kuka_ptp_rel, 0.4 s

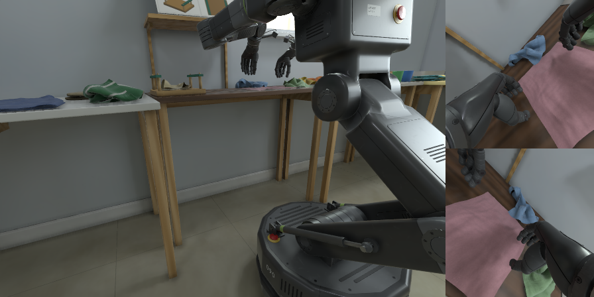R joints 122 49 -123 104 -110 47 -123, 576 -219 852, 0 0 -100, 99 16 0, 47, tips 15 16 124, 21 78 125, 4 78 126, -12 78 122, -27 80 109. L joints 89 16 -75 89 50 -81 56, 587 -21 872, -1 0 -100, -97 25 1, 46, tips 15 -16 125, 21 -78 125, 4 -78 125, -12 -78 122, -28 -81 110. Torso joints 186. Base. Camera -452 625 848, 87 -38 -32, -41 -91 -3

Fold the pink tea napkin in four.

R: PTP_REL {A1 -4.32, A2 -0.62, A3 -0.68, A4 -1.79, A5 -4.17, A6 -2.92, A7 2.11}
R: GRIP(47.3)
L: PTP_REL {A1 -3.89, A2 -1.27, A3 -3.52, A4 -2.23, A5 -4.09, A6 4.70, A7 1.89}
L: GRIP(46.6)
